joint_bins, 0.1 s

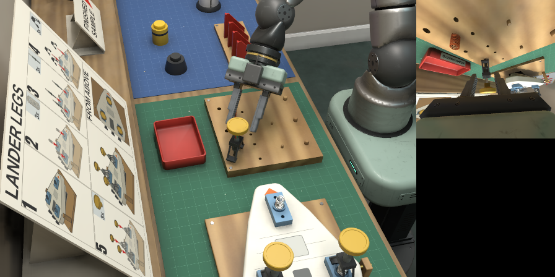R joints 92 35 103 141 -3 15 -49, 415 103 81, 41 58 -70, -82 57 0, 40. Torso joints 373. Camera 641 798 796, -15 -67 -72, -98 21 1

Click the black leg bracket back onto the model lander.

119 127 120 128 128 123 128 93 128
